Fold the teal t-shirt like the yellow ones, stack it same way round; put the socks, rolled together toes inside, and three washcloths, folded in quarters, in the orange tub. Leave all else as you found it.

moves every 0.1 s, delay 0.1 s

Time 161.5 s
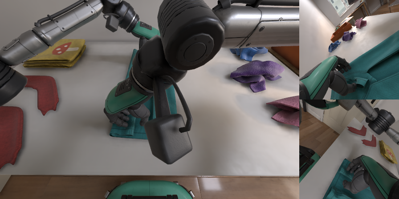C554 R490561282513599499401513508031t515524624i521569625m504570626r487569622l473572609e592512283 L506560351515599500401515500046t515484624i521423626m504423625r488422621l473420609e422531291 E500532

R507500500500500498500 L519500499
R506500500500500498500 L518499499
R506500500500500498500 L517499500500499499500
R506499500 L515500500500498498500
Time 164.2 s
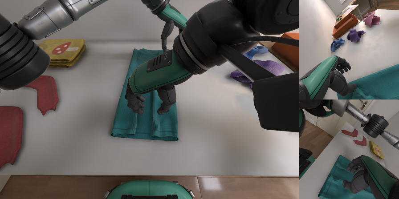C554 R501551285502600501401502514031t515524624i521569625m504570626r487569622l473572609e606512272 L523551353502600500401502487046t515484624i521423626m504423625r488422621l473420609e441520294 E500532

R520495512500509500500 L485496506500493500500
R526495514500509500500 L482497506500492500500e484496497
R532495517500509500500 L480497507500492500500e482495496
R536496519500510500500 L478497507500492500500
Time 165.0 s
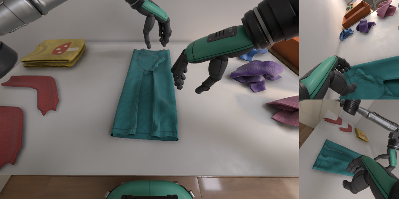C554 R528547302500600500410499543031t515524624i521569625m504570626r487569622l473572609e621518254 L506548359500600500407500464046t515484624i521423626m504423625r488422621l473420609e429518292 E500532

R527498529500511499500 L479498508500491500500
R520499530500511500500e500496499 L481499508500491500500
R511499529500510500500e496495507 L485500508500491500500
R504499529501509499500 L488499507500492500500
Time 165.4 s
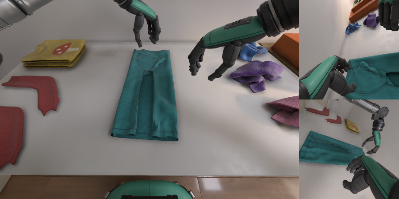C554 R538547314500600500418500557031t515524624i521569625m504570626r487569622l473572609e623519250 L497548363500600500413500451046t515484624i521423626m504423625r488422621l473420609e423518291 E500532

R500501530501509499500 L489501507500492500500e495496498
R498501531500508500500 L489499508500492500500
R497501531500508500500 L490500507500492500500
R496502532501508500500 L491502506500492500500
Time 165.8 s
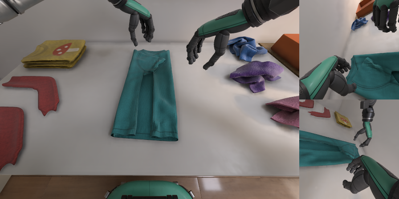C554 R538547328500600499426500567031t515524624i521569625m504570626r487569622l473572609e619517257 L492548366500600500419500441046t515484624i521423626m504423625r488422621l473420609e420516290 E500532

R495502533501508500500 L491503506500492500500
R494503532501508500500 L491502506500492500500
R492503532501508499500 L492502506500492500500
R490502532501507499500 L494502506500492500500
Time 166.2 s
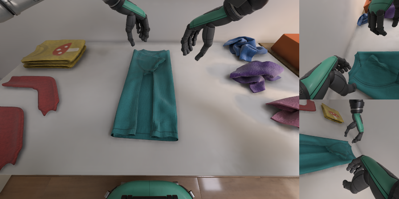C554 R536549342500600500434500575031t515524624i521569625m504570626r487569622l473572609e613516266 L488549369500600500427500432046t515484624i521423626m504423625r488422621l473420609e419516289 E500532

R488503531501506500500 L495503505500493500500
R487504531501507500500e479494519 L495503505500494501500
R486504529501507500500 L496502505500494501500
R485502528501506500500 L497502504500494500500
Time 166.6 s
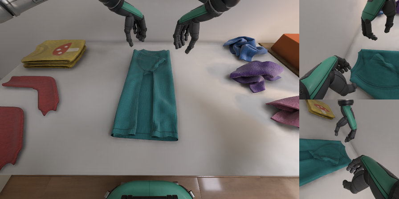C554 R531550356500600500442501581031t515524624i521569625m504570626r487569622l473572609e604515275 L486551372500600500435499424046t515484624i521423626m504423625r488422621l473420609e418516289 E500532

R484503526501505500500 L498502503500494500500
R483503525501505500500 L499503503501495500500
R484503523501504500500 L500502503501496500500
R486502519501504500500 L500502503500496500500
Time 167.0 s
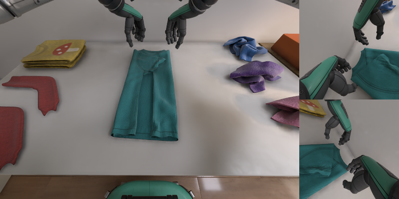C554 R524552367500600500448500586031t515524624i521569625m504570626r487569622l473572609e594514283 L485552373500600500441500419046t515484624i521423626m504423625r488422621l473420609e419516289 E500532

R491501511
L500500500
hold
hold
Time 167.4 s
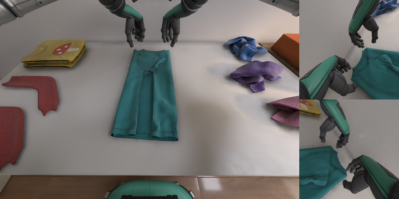C554 R521553371500600500451500587031t515524624i521569625m504570626r487569622l473572609e587515286 L485553374500600500443500418046t515484624i521423626m504423625r488422621l473420609e419516289 E500532

hold
R499502500 L500503500t500497500i500503500m500502500r500502500l500503500
R499506501 L500506500t500495500i500505500m500505500r500505500l500506500
R498509501 L501508501i500505500
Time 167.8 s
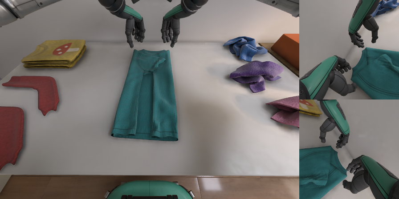C554 R521553371500600501451500587031t515524624i521569625m504570626r487569622l473572609e588515286 L485554374500600500443500418043t515483624i521424626m504424625r488423621l473421609e419516289 E500532

R498510502 L501509501t500496500i500505500m500505500r500505500l500505500
R498511502499500500500 L501511501t500496500m500504500r500504500l500503500e500501500
R498512502 L501511501t499500500i500501500m500499500
R497511502e498501501 L501510501t500495499i500504499m500501500
